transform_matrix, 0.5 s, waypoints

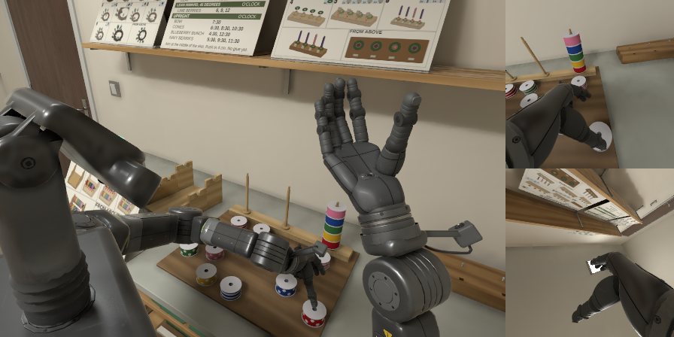R 368 -97 619, -7 7 99, 33 94 -5, 96, tips 15 -12 123, 21 106 124, 4 106 125, -13 107 122, -28 104 102. L 507 49 92, 28 -37 -89, -80 -60 0, 92, tips 15 7 125, 24 -100 126, 6 -101 126, -10 -40 66, -21 -39 60. Base. Camera 39 -307 692, 53 73 -43, 82 -58 2
right matrix: 0.941 0.332 -0.071 0.368 -0.327 0.942 0.073 -0.097 0.092 -0.045 0.995 0.619; gripper: 0.096; thumb: 0.015 -0.012 0.123; index: 0.021 0.106 0.124; middle: 0.004 0.106 0.125; ring: -0.013 0.107 0.122; little: -0.028 0.104 0.102
left matrix: 0.527 -0.804 0.276 0.507 -0.711 -0.595 -0.374 0.049 0.465 0.001 -0.885 0.092; gripper: 0.092; thumb: 0.015 0.007 0.125; index: 0.024 -0.100 0.126; middle: 0.006 -0.101 0.126; ring: -0.010 -0.040 0.066; little: -0.021 -0.039 0.060
base: 0.000 0.000 0.000

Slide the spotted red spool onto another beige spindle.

right matrix: 0.941 0.331 -0.072 0.368 -0.326 0.942 0.074 -0.097 0.092 -0.046 0.995 0.620
left matrix: 0.493 -0.831 0.260 0.487 -0.734 -0.557 -0.388 0.031 0.467 0.000 -0.884 0.077; index: 0.024 -0.101 0.126; ring: -0.010 -0.041 0.066
